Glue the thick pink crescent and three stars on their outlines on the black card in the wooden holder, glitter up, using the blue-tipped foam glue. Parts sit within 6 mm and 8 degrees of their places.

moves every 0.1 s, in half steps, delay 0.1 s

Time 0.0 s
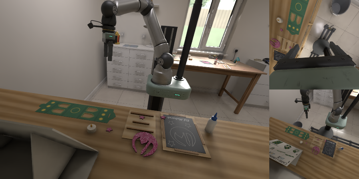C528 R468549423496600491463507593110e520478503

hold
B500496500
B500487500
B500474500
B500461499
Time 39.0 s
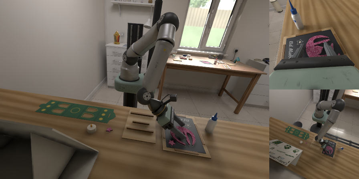C528 R565604351578558477472500404069e543501417

R502484508
R504490516
R506496525
R508500531
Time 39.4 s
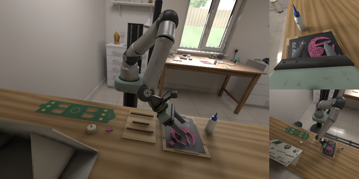C528 R566601354578558477472500404069e542497420

R506504525
R503508512
R500510502
R500510500
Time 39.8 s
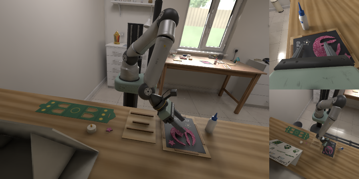C528 R567603357578558477472500404069e543497421

hold
hold
R500492500
R496482499500502500500
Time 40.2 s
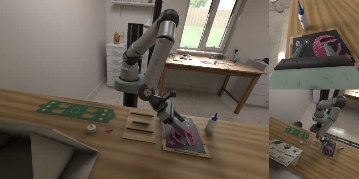C528 R567603357578558477472500404069e543497421

R481474498500508500500
R464472495500516500460
R442478492500524500460e483476514
R425486490500530500460e482480509
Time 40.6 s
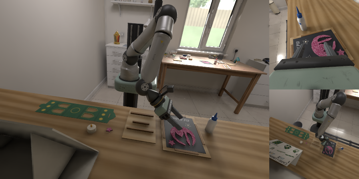C528 R561598356576558470464500407055e540493424

R415492490500534500485e479484505
R409496489500536500500e478486501
R407500490500536500500e479490499
R404500489500536502500e479492497
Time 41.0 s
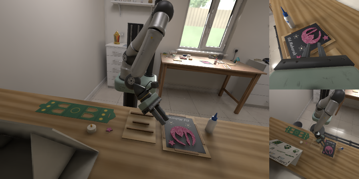C528 R542596354566558452441500419024e536489425

R403500489500536502500e481492497
R403502489500536502500
R401504491502536501500
R397504492502538501500
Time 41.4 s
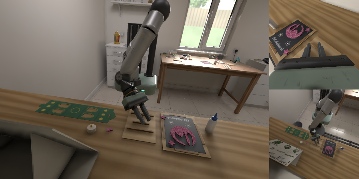C528 R521597352550559436421499438024e531488424

R395506493502538501500
R395510493503536503500
R399510492505534503500e486512479
R408508494504530501500
